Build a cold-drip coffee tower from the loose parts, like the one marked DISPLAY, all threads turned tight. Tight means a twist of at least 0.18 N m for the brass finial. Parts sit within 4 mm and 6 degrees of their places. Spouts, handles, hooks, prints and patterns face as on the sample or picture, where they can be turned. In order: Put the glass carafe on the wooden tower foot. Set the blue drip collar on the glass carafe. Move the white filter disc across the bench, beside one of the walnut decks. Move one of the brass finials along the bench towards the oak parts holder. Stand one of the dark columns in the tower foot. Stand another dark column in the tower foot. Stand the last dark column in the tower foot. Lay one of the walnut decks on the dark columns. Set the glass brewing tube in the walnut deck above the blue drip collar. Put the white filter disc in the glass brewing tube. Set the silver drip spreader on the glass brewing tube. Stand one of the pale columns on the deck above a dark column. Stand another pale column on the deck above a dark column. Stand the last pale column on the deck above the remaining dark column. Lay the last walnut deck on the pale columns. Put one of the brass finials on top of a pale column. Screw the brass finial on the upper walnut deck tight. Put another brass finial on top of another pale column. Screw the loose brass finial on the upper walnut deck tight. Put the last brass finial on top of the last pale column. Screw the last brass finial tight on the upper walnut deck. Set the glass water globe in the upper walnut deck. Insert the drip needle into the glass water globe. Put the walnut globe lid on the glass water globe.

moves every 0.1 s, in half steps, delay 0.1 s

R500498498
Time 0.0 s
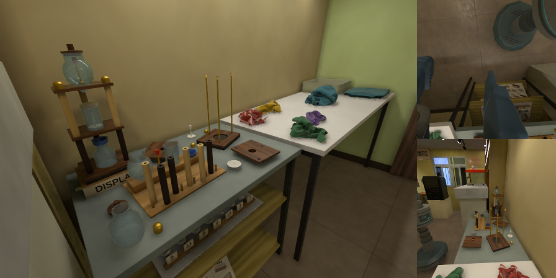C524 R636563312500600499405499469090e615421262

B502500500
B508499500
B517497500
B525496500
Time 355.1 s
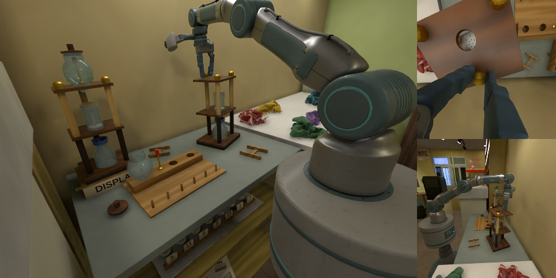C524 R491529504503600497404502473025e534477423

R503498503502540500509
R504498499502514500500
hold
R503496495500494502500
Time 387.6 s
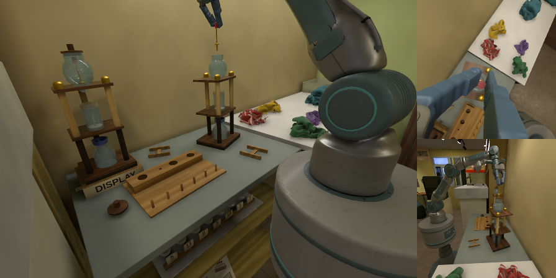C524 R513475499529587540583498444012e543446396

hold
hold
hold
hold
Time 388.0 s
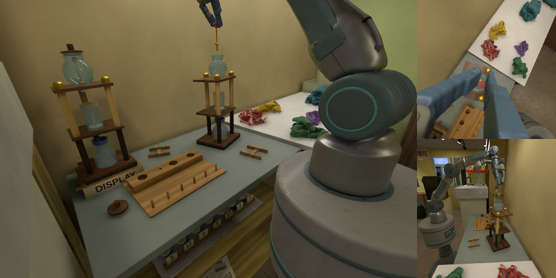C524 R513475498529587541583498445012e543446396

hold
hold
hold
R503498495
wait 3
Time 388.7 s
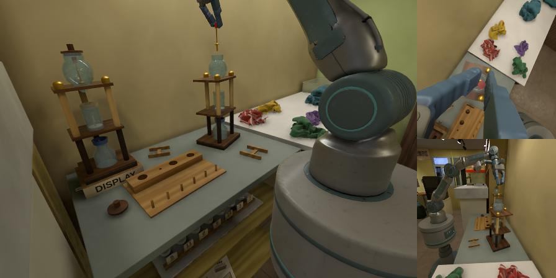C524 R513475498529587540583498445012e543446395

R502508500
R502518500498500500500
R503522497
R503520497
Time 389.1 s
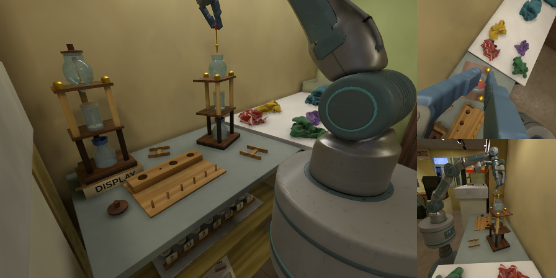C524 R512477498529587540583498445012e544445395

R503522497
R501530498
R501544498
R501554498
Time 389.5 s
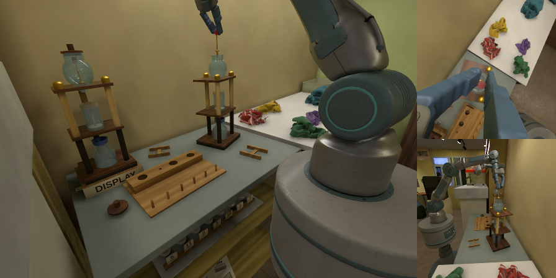C524 R513483498529587540583497445012e545444394

R503556497
R503552497
R503540497
R501526498
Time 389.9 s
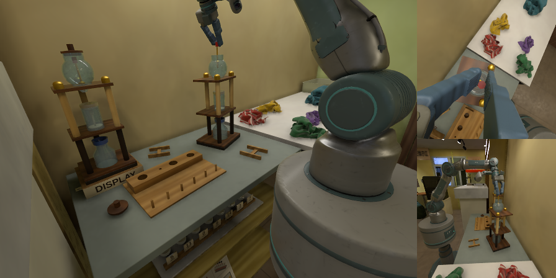C524 R513495498529587540583498445012e546443392

R501510498
hold
hold
hold
hold
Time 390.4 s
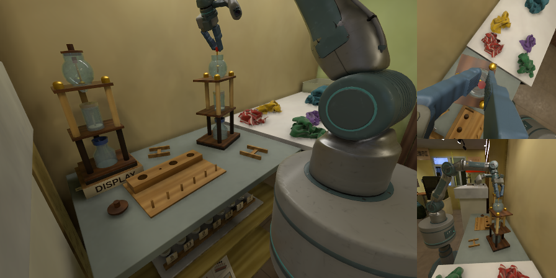C524 R513499498529587540583497445012e546443392

R504512499
R504524499
R504524499
R501516498
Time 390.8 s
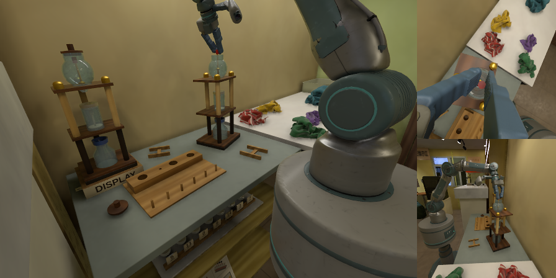C524 R513502498529587540583497445012e546443392

hold
R501500498
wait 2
R501498498500500502510
R501498498500500502505
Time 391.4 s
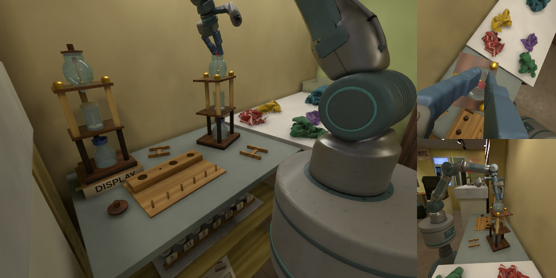C524 R513504498529587540583497445012e546443392

hold
hold
R504498499
hold
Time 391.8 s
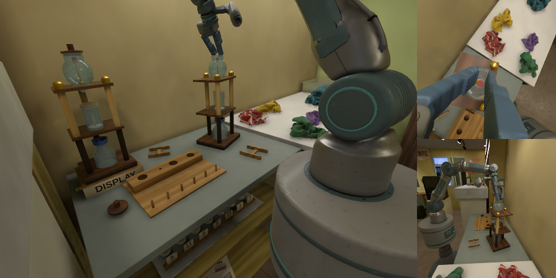C524 R513504498528587540583498445017e546443392

hold
hold
R503486495
R500474490
R493460481
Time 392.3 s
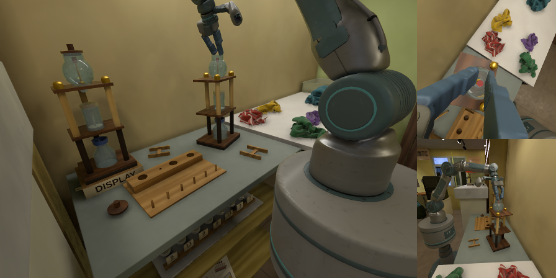C524 R513503498528587540583498445017e546443392

R486458475
R480474470500496498500
R477496465499492494500
R465524451494490493500
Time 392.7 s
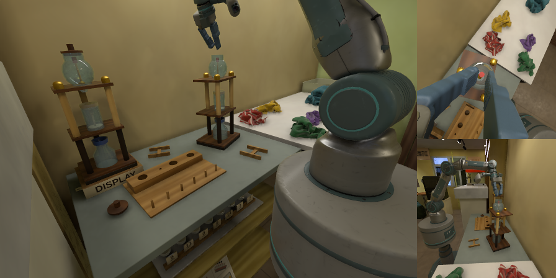C524 R509497493528587540584497447017e546441389

R449544434492488494500
R437558421490488494500
R433566411488486493500
R432570408486486495500
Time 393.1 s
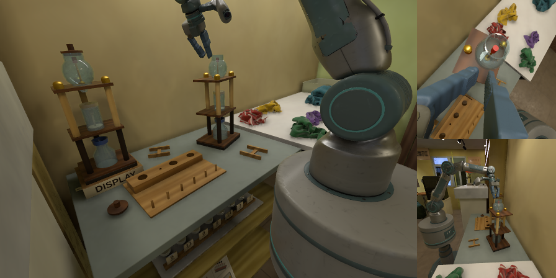C524 R499505481530587538588491453017e542440384

R432572408487486497500
R434570409489486497500
R434570409489486497515
R434570409491486498500
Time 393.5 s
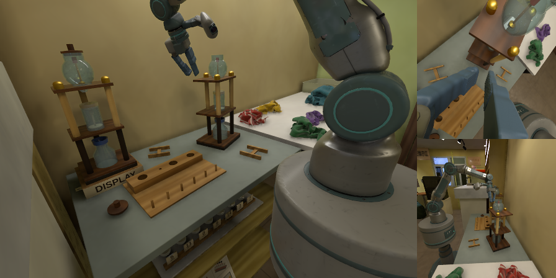C524 R483522459530589534592483465017e536441379

R436572409491484498500
R438570406492484500500
R438570406492484502500
R438570406492484502500
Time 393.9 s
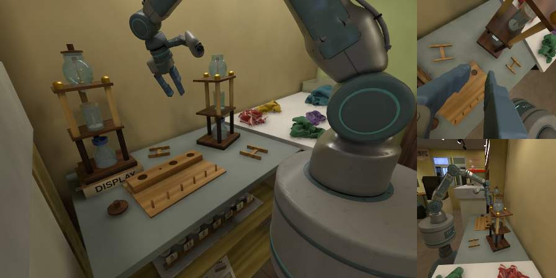C524 R468538439527591533595480477032e528443374

R438570406494484501500
R438572406495484503500
R438572406495482503500
R440570406495482505500
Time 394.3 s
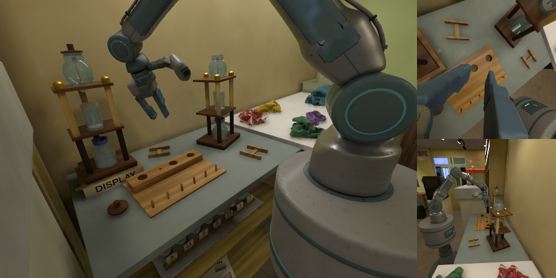C524 R456552422524592532597479487032e519447369

R440570406495482505500
R442570405496482507500
R440572406496482507500
R442572405496480509500
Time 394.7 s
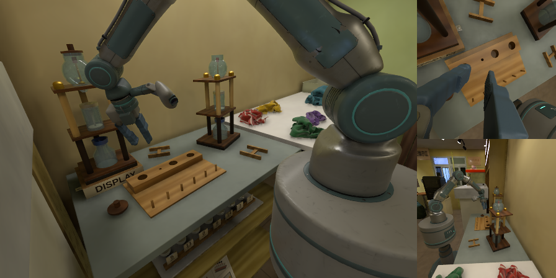C524 R441570400516593533598483503032e509453362

R442572405497480511500
R445572409497478511500
R446570416497478511500
R457562434496482509500
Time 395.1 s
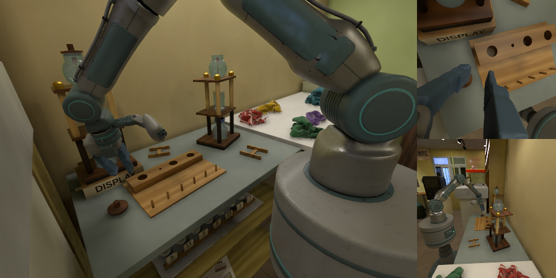C524 R429586380505594533598489518032e499461353

R468552452498484507500
R479536474499488506500
R490522486499492504500
R497508497499496502500
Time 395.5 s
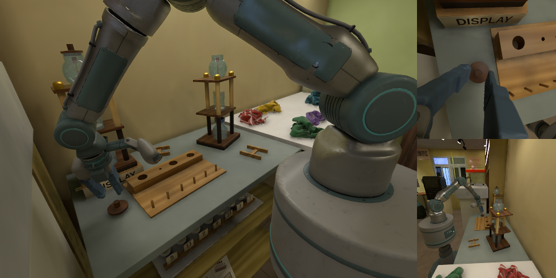C524 R422597371497595532596493528032e493469348

hold
hold
hold
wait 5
R501512506
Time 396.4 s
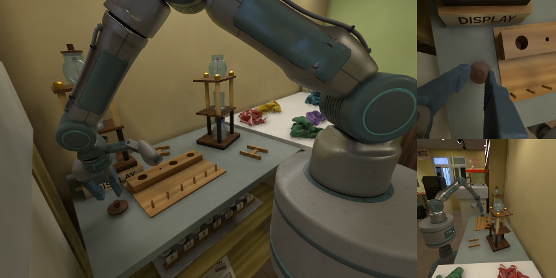C524 R422598371497595531595494529032e493469348

R500530510500500502500
R499542515
R501540512
R502530510
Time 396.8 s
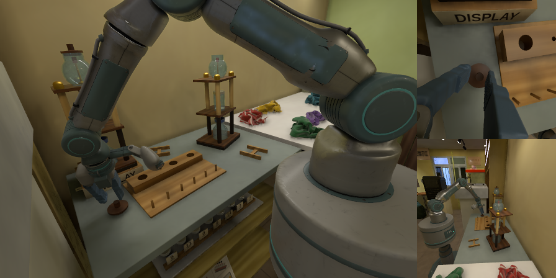C524 R422602373496595531595494529032e490473349

R501518506500500500494
R498506500
R495500497
hold
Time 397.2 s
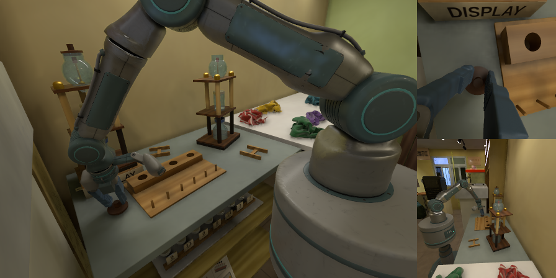C524 R421609375496595531595494529026e488477350

hold
R502496500500500500482
hold
hold
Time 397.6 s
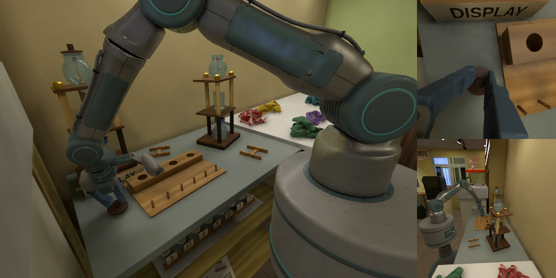C524 R421609374496595531595494529018e488477350

hold
hold
hold
R502478500
R504458501
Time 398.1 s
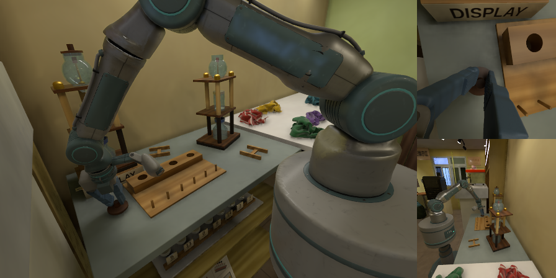C524 R421608374496595531595494529017e488477350

R511438510500506500500
R518426524498512500500
R528412549498518499500
R541402568499522496500
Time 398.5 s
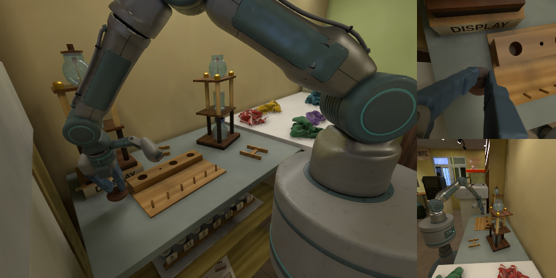C524 R423595378498595531597495524017e493469352

R550402578501522496500
R553404582501522496500
R556408585501522496500
R557410589501520496500
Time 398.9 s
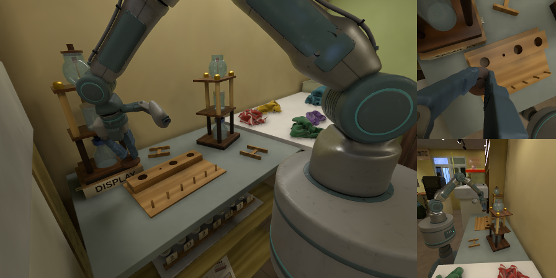C524 R433575395505595530599492508017e503458359

R559412589501520496500
R561410588501520498500
R561412588501518498500
R563412588500518498500
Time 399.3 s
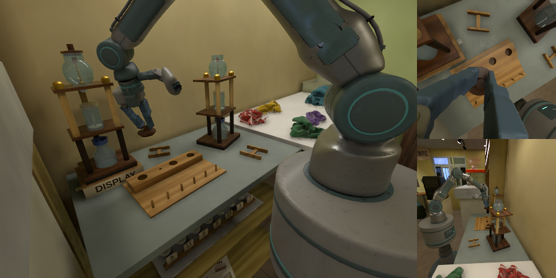C524 R445556414511595528599490493017e515449366

R563414588501518498500
R565414587502518500500
R564414585502516500500
R566416585502516500500
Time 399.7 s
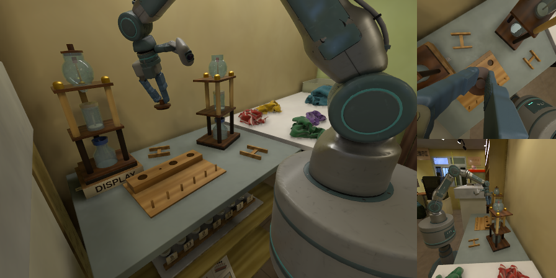C524 R458539433515595526598490480017e525444372

R566416585504516501500
R568416584504514501500
R570416584504514501500
R572418585504514501500
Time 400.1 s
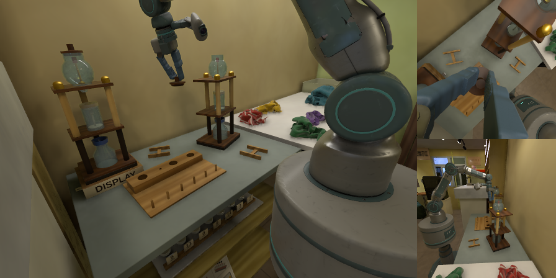C524 R472521451517595526595491470017e534441377

R572418585504514501500
R574420585507514502500
R578426584507514502500
R581432585507514502500
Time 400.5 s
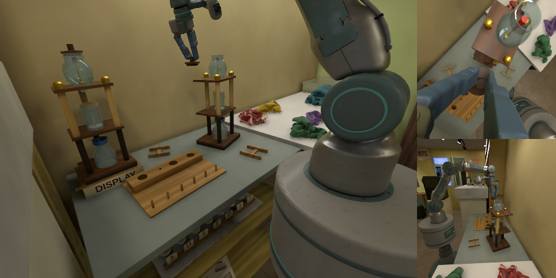C524 R485506468518595526592493461017e540440382

R584442589504514501500
R585456586504514501500
R578476575502514500500
R567490562500514498500
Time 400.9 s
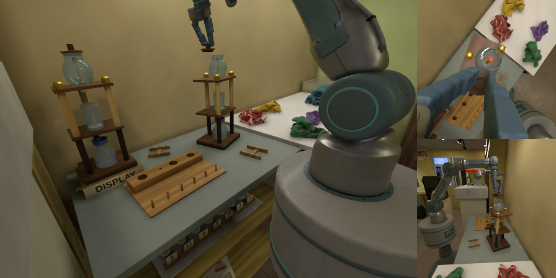C524 R502494487519595526587496452017e544443392

R545500542498510499500
R529504526498508500500
R515502509
hold
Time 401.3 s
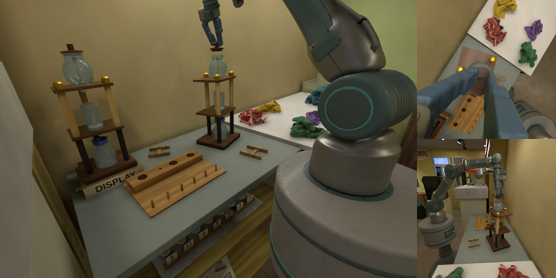C524 R513494497521595523583495444017e545448400

hold
R501498498
hold
hold
hold
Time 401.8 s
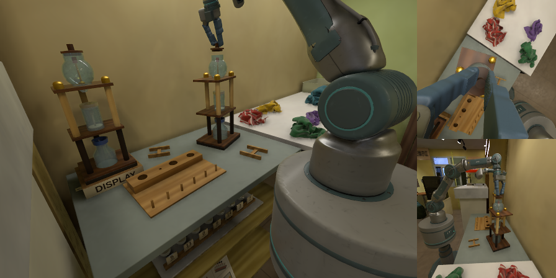C524 R513494498522595523583495444017e545448400

hold
hold
R501498496
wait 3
R501500498
R501502498498500499500
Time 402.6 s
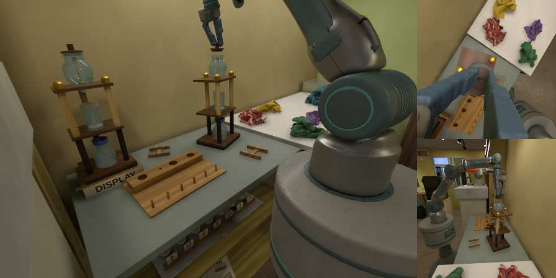C524 R513494497522595523583495444017e545448400

R503506497
R501508498500500498500
R503506497500500498500
R503506495
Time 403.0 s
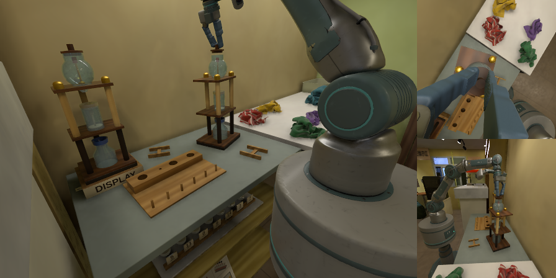C524 R513496497523595522583493444017e545449401

R501508498
R501506498
R501506498
R503508497500500500500
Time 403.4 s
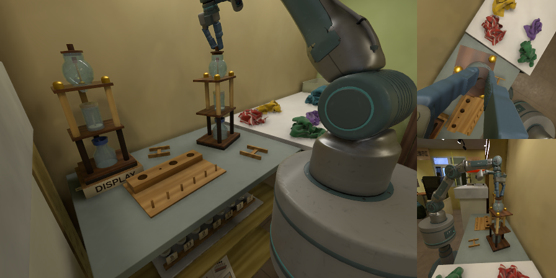C524 R513498497523595522583492445017e544449401

R503508497
R501508498
R501504498
R501502498
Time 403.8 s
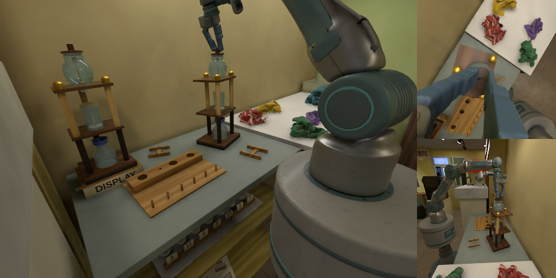C524 R513500497523595522583492445017e545449400

hold
hold
R503502497500500498512
hold
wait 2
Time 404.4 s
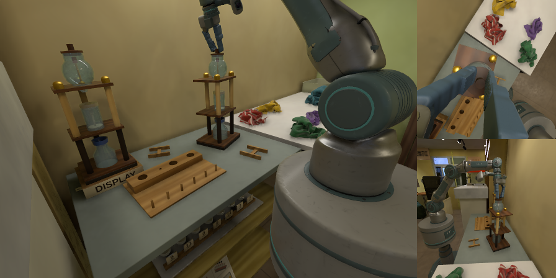C524 R513500497524595522583492444029e544449401

hold
R502490493
R501480489
R499462486
R494452485
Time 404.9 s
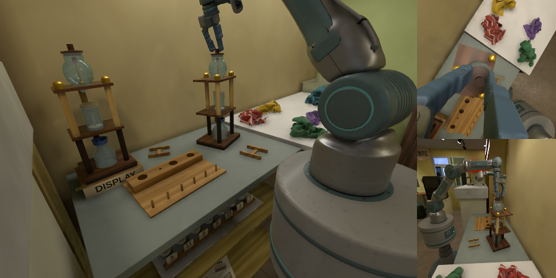C524 R513499496524595521583491445029e544448400

R496450483
R501450479
R504444474
R505440472
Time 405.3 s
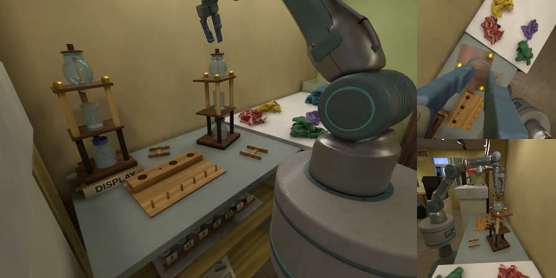C524 R512490494524595522583492445029e544448399

R505452478
R502470485
R502488493
hold
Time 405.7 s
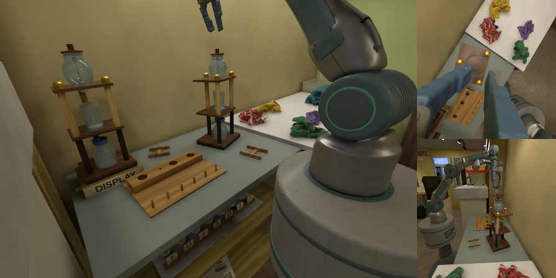C524 R512479489524595522583492445029e544447397

hold
hold
hold
hold
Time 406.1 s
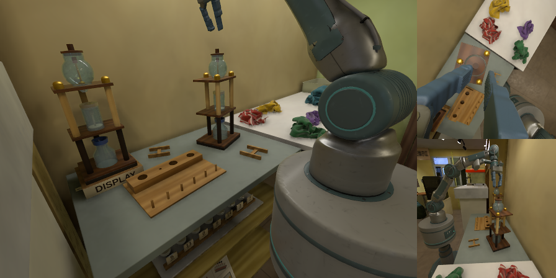C524 R512479489524595521583492445029e544447397

hold
hold
hold
hold
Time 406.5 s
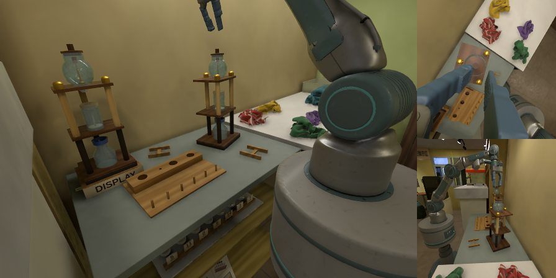C524 R512479489524595521583492444029e544447397

done
